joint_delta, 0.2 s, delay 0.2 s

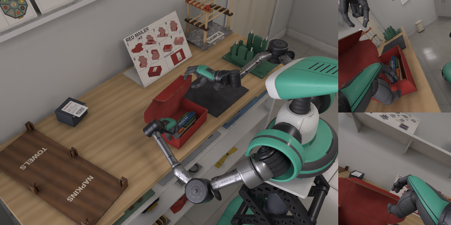R joints 94 46 -85 128 18 -82 96, 535 -58 276, 60 16 -79, 80 -14 58, 37, tips 15 23 124, 24 73 125, 6 77 125, -10 40 66, -21 39 59. L joints 50 36 -37 83 92 -80 -57, 518 120 76, -4 -18 -98, -10 98 -17, 26, tips 15 -26 124, 25 -67 125, 6 -68 125, -10 -42 59, -22 -41 54. Torso joints 270. Base. Camera -58 1030 1330, 38 -59 -71, -84 -55 0

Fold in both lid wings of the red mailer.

R456735585549684730493492t500502500i500495500m500492500r500500501l500500501 L482534556531543523658502t500500500i499498500m501500501r500502506l500501504 T501 B500500500
